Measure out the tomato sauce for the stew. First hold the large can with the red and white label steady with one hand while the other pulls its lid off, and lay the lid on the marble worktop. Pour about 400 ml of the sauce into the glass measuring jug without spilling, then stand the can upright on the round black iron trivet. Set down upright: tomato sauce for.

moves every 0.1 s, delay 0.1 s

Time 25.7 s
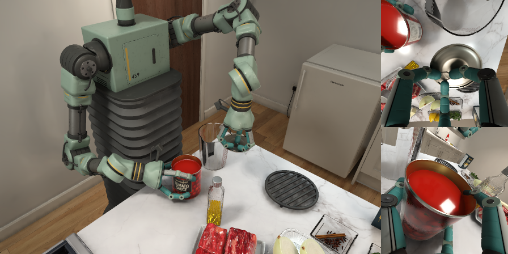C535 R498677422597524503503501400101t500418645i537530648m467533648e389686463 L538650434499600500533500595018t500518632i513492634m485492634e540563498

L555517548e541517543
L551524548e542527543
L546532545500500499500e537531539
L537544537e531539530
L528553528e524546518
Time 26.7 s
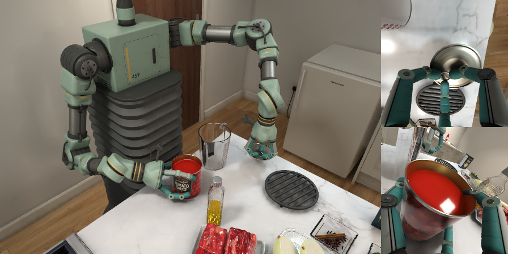C535 R498677422597524503503501400101t500418645i537530648m467533648e389686463 L564682457500600500533500594018t500518632i513492634m485492634e562586519

L498533502
L498519501
L499511501
hold
hold
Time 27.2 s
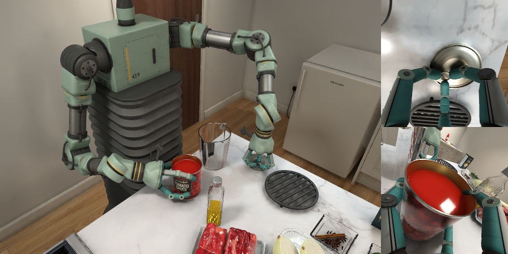C535 R498677422597524503503501400101t500418645i537530648m467533648e389686463 L564693457500600500533500595018t500518632i513492634m485492634e561595516

hold
Lt500486491i479514479m524512478
Lt500495497i492506494m510505494
Lt500501500i501500500m499500500
Lt500502500i502499500m498499500
Lt500503500i503498500m497498500
Lt500505500i504497500m496497500
Lt500508500i511494500m491494500
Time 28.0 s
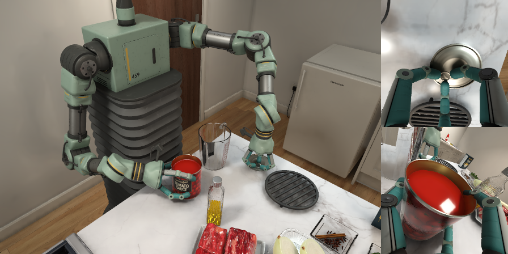C535 R498677422597524503503501400101t500418645i537530648m467533648e389686463 L564693457500600500533500595022t500521632i514491633m484491633e561596516

Lt500504501i511494500
Li510495499m493495499
Lt500499500
Li501500500m499499500
Li497502501m502501501
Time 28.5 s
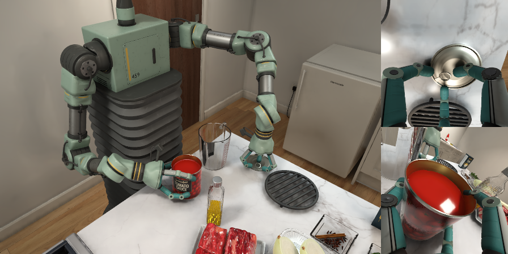C535 R498677422597524503503501400101t500418645i537530648m467533648e389686463 L564693457500600500533500595041t500526632i526485632m475485632e561596516

hold
Li497502500m503502500
Li497502500
Li498501500
hold
L499498502
R499498503 L499495502
R499496503 L499490502i501500500
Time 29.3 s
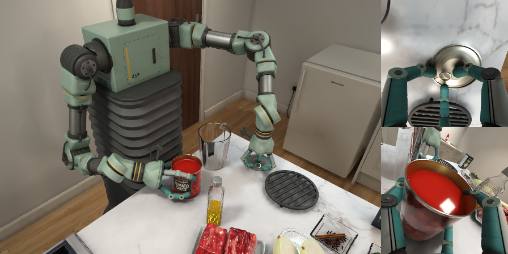C535 R498677422597524503503501400101t500418645i537530648m467533648e389686463 L564693457500600500533500595035t500526632i522488633m478487633e561596516

R499490503 L500480502
R500483503 L501469503498500500500
R500472504499498499500 L504458507494501499500
R501463504499496499500 L508453514489500498500
R502458507500492500500e509493466 L512454521484500497500e520477557
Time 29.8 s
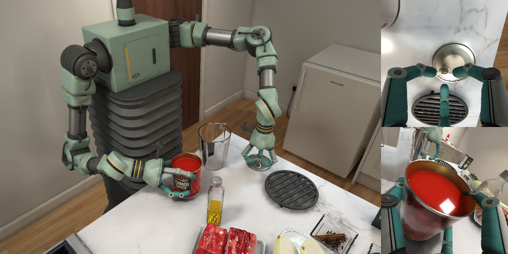C535 R498674422597525503503501400101t500418645i536530648m466532648e389686461 L564686457500600499533501594035t500526632i522488633m478487633e562591519

R504454510500488500500e512490458 L516460526480500496500e522488571
R505454513501484500500e515487452 L518466529477500496500e522503580
R506455515501482501500 L519470530476500496500e518511584
R506457517501480502500 L519471530475500496500e512512582
R505458520500480503500 L519472530475500495500
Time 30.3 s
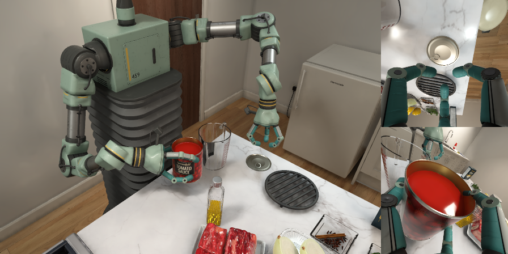C535 R499659426595524517518500402101t500418645i536530648m466532648e393683447 L570672465505597475533522592035t500526632i522488633m478487633e570585544

R503459523499480505500 L518472530475500495500
R501461526498482506500 L518473530476500495500
R499465527497484508500 L518473530476500495500e492524573
R498470527497486509500 L518474529476500495500
R497476524497489509500 L518476528477500495500
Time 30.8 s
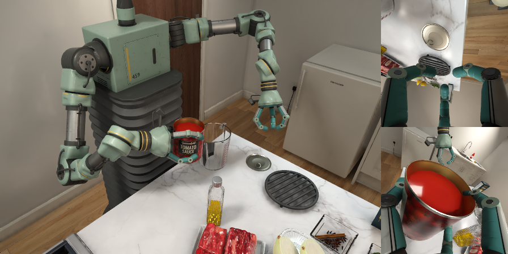C535 R501646434588529538540500408101t500418645i536530648m466532648e400674429 L577662474511585449535545582035t500526632i522488633m478487633e570590574

R496481521497492508500 L516478526479500496500
R496486515498494506500 L512482520484500497500
R497489510 L508486514488500498500
L504491508
R498495502500499501500
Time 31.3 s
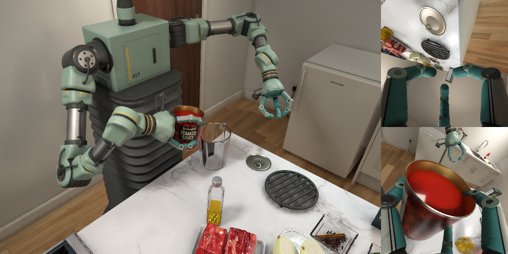C535 R500639443578540548552501414101t500418645i536530648m466532648e406666419 L584654483515567427538564567035t500526632i522488633m478487633e564597594

hold
hold
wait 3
L497499499
R497497500
L496499498
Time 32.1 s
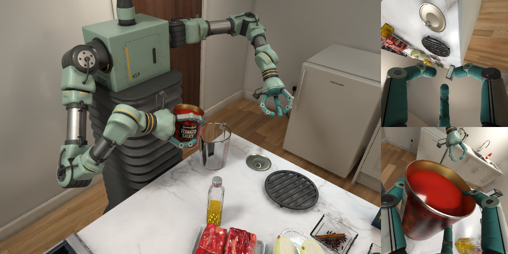C535 R500638444578541548552501415101t500418645i536530648m466532648e406666418 L585653484516564425539566565035t500526632i522488633m478487633e563597596

hold
L497498500
R498498500
hold
hold
R505495504497500507500e518489487
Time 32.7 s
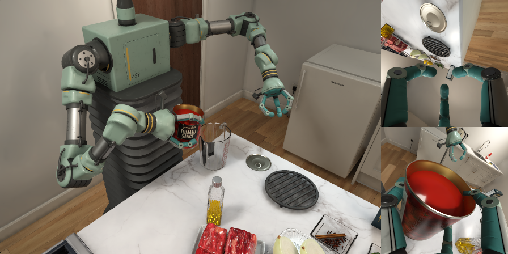C535 R500638444578541548552501415101t500418645i536530648m466532648e406666418 L584653484515564425539566565035t500526632i522488633m478487633e564598596

R511493508494500512500
R516489511490500518500
R517487511488500520500
R514491509488501521500
R510496507488501521500
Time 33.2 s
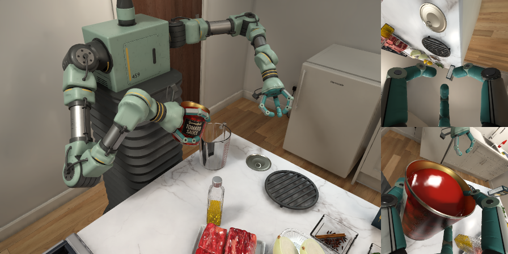C535 R504637446571555545553501415101t500418645i536530648m466532648e416657411 L584653484516564425539566565035t500526632i522488633m478487633e564598596

R505502504489501520500
R502505502489500518500
R501505501490500516500
R500504501491500515500e524471492
R500502501492500515500
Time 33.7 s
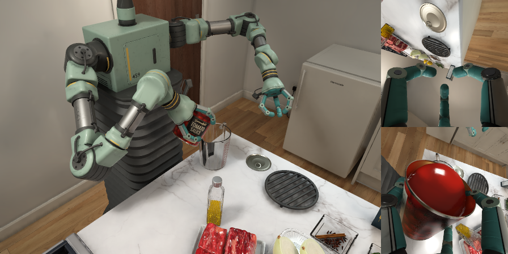C535 R507639448553578533552501414101t500418645i536530648m466532648e429641402 L584653484515564425539566565035t500526632i522488633m478487633e564598596

R500502501492500515500
R500501501492500515500
R500500501492500514500
R500499502493500513500
R500498502494500512500
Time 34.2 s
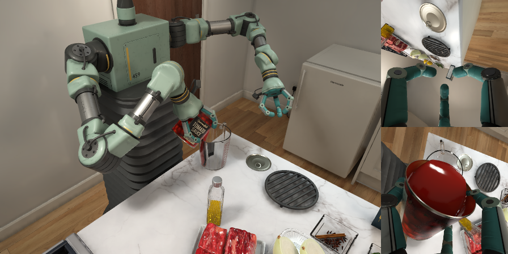C535 R507641448538590524552501414101t500418645i536530648m466532648e438630400 L584653484515564425539566565035t500526632i522488633m478487633e564597596

R500497502494500510500e517473498
R500497501495500509500
R500496501495500508500
R500496501496500507500
R500496501497500505500
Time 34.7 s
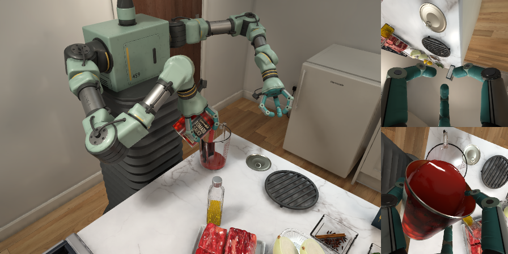C535 R508642448526595516552500414101t500418645i536530648m466532648e444621400 L584653484515564425539566565035t500526632i522488633m478487633e564598596

hold
hold
hold
hold
hold
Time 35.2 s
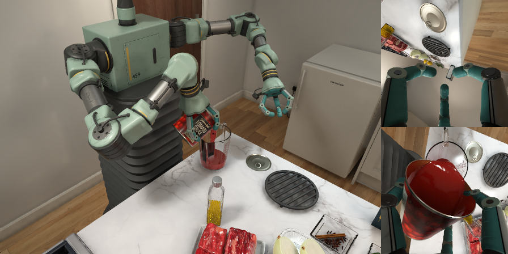C535 R508642449523596514552500414101t500418645i536530648m466532648e446617400 L584653484515564425539566565035t500526632i522488633m478487633e564598596

hold
hold
hold
R498497500500500501500
R499497501499500503500
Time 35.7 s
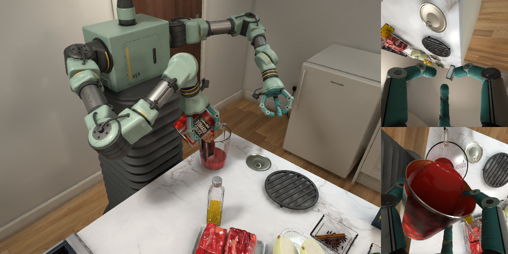C535 R508642449523596514552500414101t500418645i536530648m466532648e446617400 L584653484515564425539566565035t500526632i522488633m478487633e564598596

R500497501497500505500
R501497502496500507500e514480503
R502496502495501508500
R501495502495501509500e513474502
R501494502495500509500e516473505
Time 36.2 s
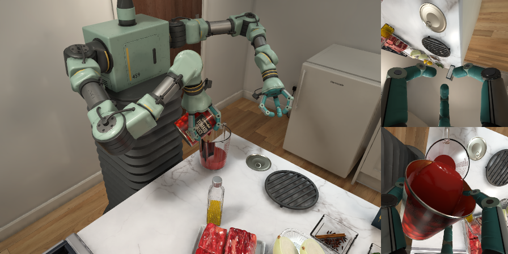C535 R509642449517598510552500414101t500418645i536530648m466532648e450613401 L584653484515564425539566565035t500526632i522488633m478487633e564598596

R501493502495500509500e516474506
R501493502495500509500e516477507
R501493502495500509500e515478507
R501492501495500508500
R500494501497500506500
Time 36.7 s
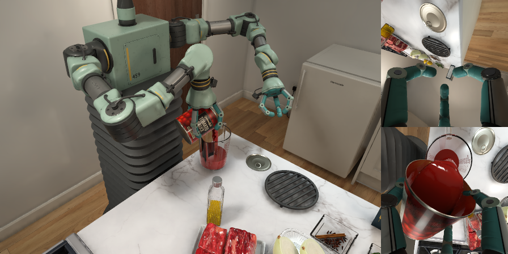C535 R509640449506600503552500414101t500418645i536530648m466532648e455604403 L584653484515564425539566565035t500526632i522488633m478487633e564598596

R499495501498500504500
hold
hold
hold
hold
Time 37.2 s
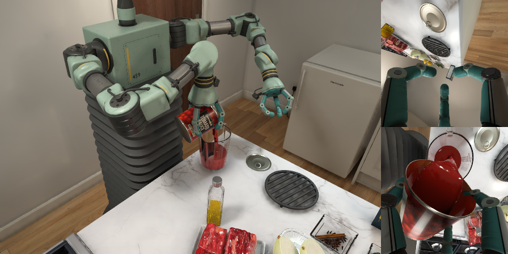C535 R510639450501600501551500414101t500418645i536530648m466532648e458600404 L584653484515564425539566565035t500526632i522488633m478487633e564598596

hold
hold
hold
hold
R497499500502500498500
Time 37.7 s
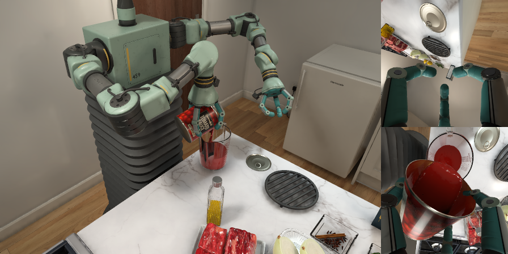C535 R510639450501600501552500414101t500418645i536530648m466532648e458600404 L584653484515564425539566565035t500526632i522488633m478487633e564598596

R496501499504500494500
R494503498507500489500
R493504497510500483500
R492502497512500480500
R492499497514500477500
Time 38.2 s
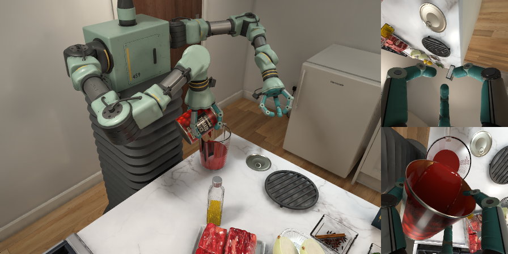C535 R509641449513599508552500414101t500418645i536530648m466532648e453606402 L584653484515564425539566565035t500526632i522488633m478487633e564598596

R493496497514500477500
R493494497514500477500e459551495
R494491498514500477500e460550499
R495488498514500477500
R495486498514500476500
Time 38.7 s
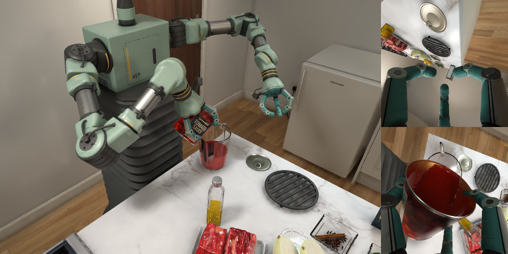C535 R508639449541588526552501415101t500418645i536530648m466532648e438623398 L584653484515564425539566565035t500526632i522488633m478487633e564598596

R495485498514500476500
R496487499514500476500
R497489499514500476500
R502492498514501477500
R509493495513503477500e478551528
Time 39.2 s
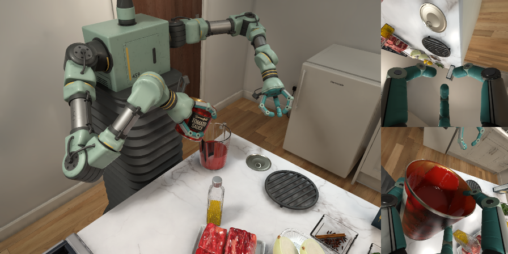C535 R508634449564565540552501415101t500418645i536530648m466532648e424640401 L584653484515564425539566565035t500526632i522488633m478487633e564597596

R524491489512507478500e494546530
R538488482510511479500e510539531
R552486476509514481500
R559486472507516483500
R564489471506517486500
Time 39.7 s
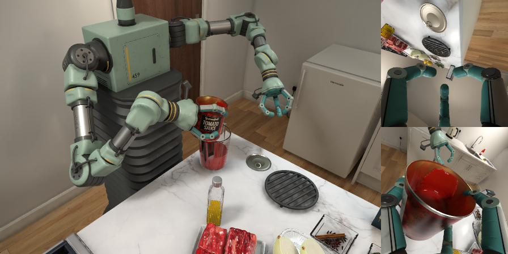C535 R520630443583539540543501410101t500418645i536530648m466532648e422657411 L584653484516564425539566565035t500526632i522488633m478487633e564598596

R565493470505517488500e543512528
R566499471503516492500e546508527
R567505471502515494500
R567510471501515497500
R567514471500514499500
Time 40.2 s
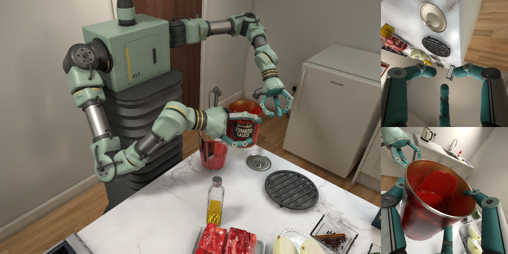C535 R546629432594525523524501403101t500418645i536530648m466532648e437661421 L584653484515564425539566565035t500526632i522488633m478487633e564598596

R567517472500514500500e548491524
R565521473500513500500e548489526
R562527477500512500500e545490529
R556534481499510500500e540491529
R548543488499508500500
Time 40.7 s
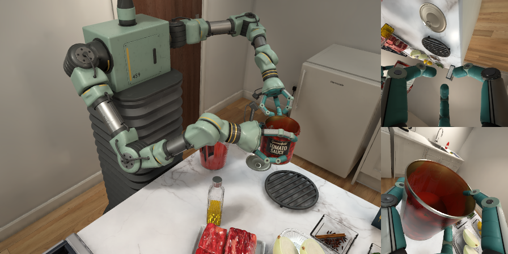C535 R572637421597525508507502400101t500418645i536530648m466532648e453659430 L584653484515564425539566565035t500526632i522488633m478487633e564598596

R539551493
R531557499500504500500
R524559502500502500500
R518556504
R512550504
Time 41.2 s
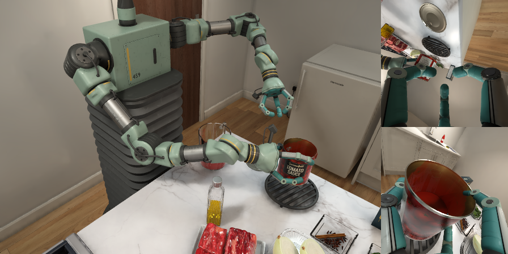C535 R586658419597525502501501400101t500418645i536530648m466532648e462658439 L584653484515564425539566565035t500526632i522488633m478487633e564598596

R506540502
R502529501e508497508
R499519501e506497506
R498511501
R498505501
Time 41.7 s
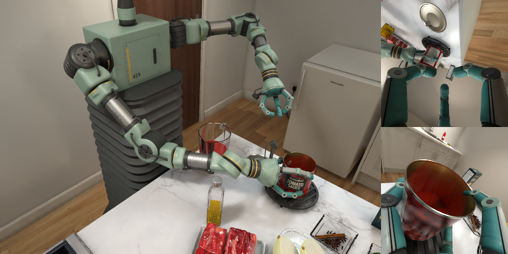C535 R589672420597525501501501400101t500418645i536530648m466532648e465658443 L584653484515564425539566565035t500526632i522488633m478487633e564598596

hold
hold
hold
hold
hold
